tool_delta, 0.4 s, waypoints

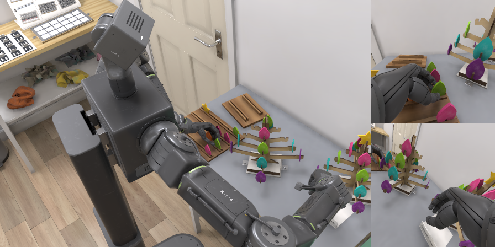R 258 997 712, -22 96 19, 38 -10 92, 14, tips 10 28 104, 18 54 105, 4 54 105, -10 61 102, -23 63 92. L -26 1097 1041, 52 72 -47, -73 8 -68, 15, tips 10 -27 104, 18 -55 105, 4 -55 105, -11 -61 102, -23 -63 92. Base. Camera 1139, -9 69 72, 99 13 0

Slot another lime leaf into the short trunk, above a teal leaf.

R500500500500502500499t500500500i500500500m500500500l500500500 L499500501500501501486t501492499i500506500m500507500r500500500l500500500 B500500500
